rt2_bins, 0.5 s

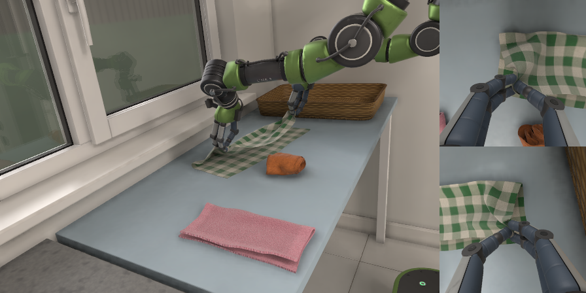R 619 -188 861, 30 0 -95, -19 -98 -6, 0, tips 0 -10 145, 12 1 147, -12 1 145. L 697 204 862, 30 0 -96, -20 -98 -6, 0, tips 0 11 144, 12 -2 146, -12 0 146. Base. Camera 143 1025 1231, 53 -77 -35, -84 -53 -12

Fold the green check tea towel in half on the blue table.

0 116 131 95 129 105 128 255 128 128 128 128 128 128 128 128 128 117 131 95 128 104 128 255 128 128 128 128 128 128 128 128 128 128 128 128
